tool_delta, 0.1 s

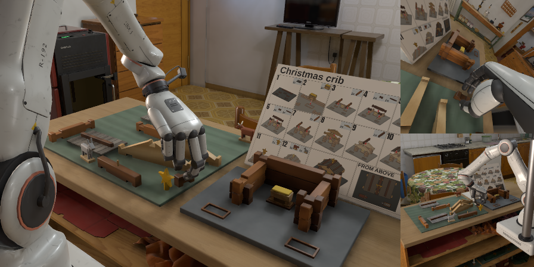R -33 448 832, 1 100 0, 66 0 -75, 29, tips 21 41 176, 34 92 178, 9 92 178, -14 57 93, -30 55 85. Base. Camera 502, 0 39 92, 100 -1 0

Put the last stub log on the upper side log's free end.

R499500509500500500501t500500500i500500500r500500501l500500499 B500500500
